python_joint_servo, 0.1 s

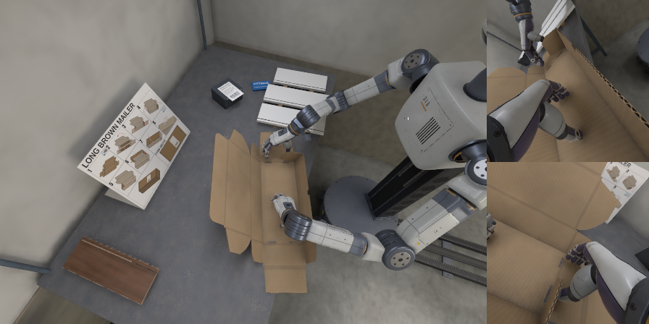R joints 32 19 -35 104 18 -82 50, 586 -80 37, 3 26 -97, 100 -10 1, 70, tips 17 5 125, 21 89 125, 4 90 125, -12 90 121, -28 91 108. L joints 44 26 -29 74 74 -87 -78, 604 175 17, 18 -3 -98, 11 99 -1, 80, tips 15 1 125, 21 -94 126, 4 -94 125, -12 -95 122, -27 -94 107. Torso joints 651. Base. Camera 779 490 982, -4 -50 -86, -100 9 0
right.servo_j([0.560, 0.326, -0.610, 1.816, 0.309, -1.439, 0.876])
right.gripper.move(0.070)
right.move_thumb(0.017, 0.005, 0.125)
right.move_index(0.021, 0.089, 0.125)
right.move_middle(0.004, 0.090, 0.125)
right.move_ring(-0.012, 0.090, 0.121)
right.move_little(-0.028, 0.091, 0.108)
left.servo_j([0.765, 0.457, -0.501, 1.292, 1.296, -1.521, -1.361])
left.gripper.move(0.080)
left.move_thumb(0.015, 0.001, 0.125)
left.move_index(0.021, -0.094, 0.126)
left.move_middle(0.004, -0.094, 0.125)
left.move_ring(-0.012, -0.095, 0.122)
left.move_little(-0.027, -0.094, 0.107)
torso.move(0.651)
base.move(0.000, 0.000, 0.000)

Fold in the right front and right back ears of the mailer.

right.servo_j([0.536, 0.405, -0.547, 1.822, 0.388, -1.406, 0.821])
right.move_thumb(0.015, 0.004, 0.124)
right.move_index(0.021, 0.090, 0.125)
right.move_middle(0.004, 0.089, 0.125)
left.servo_j([0.760, 0.447, -0.513, 1.257, 1.279, -1.503, -1.380])
left.move_thumb(0.014, -0.001, 0.125)
left.move_index(0.020, -0.096, 0.125)
left.move_little(-0.027, -0.096, 0.107)
torso.move(0.650)
